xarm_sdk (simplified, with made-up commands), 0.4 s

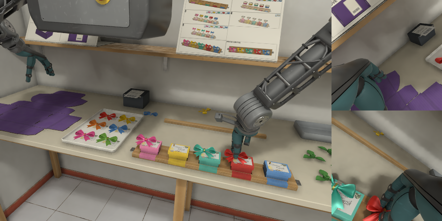R 144 -389 65, -4 -2 -100, 100 1 -4, 7, tips 14 31 124, 24 52 125, 7 56 125, -10 43 55. L 145 475 207, 1 -1 -100, -100 2 -1, 96, tips 15 12 123, 21 -106 124, 4 -106 125, -13 -107 122. Base. Camera -491 -363 476, 85 32 -41, 37 -93 5
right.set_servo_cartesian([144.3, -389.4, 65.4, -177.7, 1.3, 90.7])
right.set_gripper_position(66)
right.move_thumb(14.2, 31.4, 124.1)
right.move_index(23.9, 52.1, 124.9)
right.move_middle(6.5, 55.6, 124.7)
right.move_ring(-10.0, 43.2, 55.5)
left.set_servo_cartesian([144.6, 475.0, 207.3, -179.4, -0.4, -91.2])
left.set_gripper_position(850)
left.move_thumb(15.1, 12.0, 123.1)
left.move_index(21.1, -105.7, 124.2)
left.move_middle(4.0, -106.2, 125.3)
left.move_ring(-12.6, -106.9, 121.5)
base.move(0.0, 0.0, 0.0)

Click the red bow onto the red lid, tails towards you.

right.set_servo_cartesian([144.1, -389.2, 62.8, -177.7, 1.3, 90.7])
right.set_gripper_position(0)
right.move_thumb(16.5, 50.1, 118.2)
right.move_index(21.4, 42.8, 120.9)
right.move_middle(5.8, 49.1, 121.8)
right.move_ring(-10.0, 42.7, 55.9)
left.set_servo_cartesian([144.5, 475.2, 207.0, -179.4, -0.4, -91.2])
base.move(0.1, 0.0, 0.0)
